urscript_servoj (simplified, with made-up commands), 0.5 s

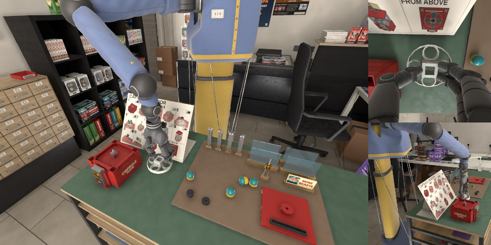R joints 85 49 -119 102 -57 -10 76, 686 -353 87, 1 1 -100, 44 90 1, 32, tips 0 -27 176, 15 27 178, -15 27 178. Torso joints 921. Base. Camera 1244 -208 650, -84 -4 -55, -3 100 -2
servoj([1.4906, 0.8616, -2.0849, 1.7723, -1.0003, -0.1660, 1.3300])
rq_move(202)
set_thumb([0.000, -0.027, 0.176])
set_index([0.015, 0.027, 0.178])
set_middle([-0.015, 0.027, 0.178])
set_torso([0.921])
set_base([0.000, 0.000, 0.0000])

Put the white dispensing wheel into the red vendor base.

servoj([1.6403, 0.9967, -2.0689, 1.8447, -1.1266, -0.0787, 1.2733])
rq_move(227)
set_thumb([0.000, -0.007, 0.169])
set_index([0.015, 0.010, 0.173])
set_middle([-0.015, 0.010, 0.173])
set_base([0.000, 0.000, 0.0003])
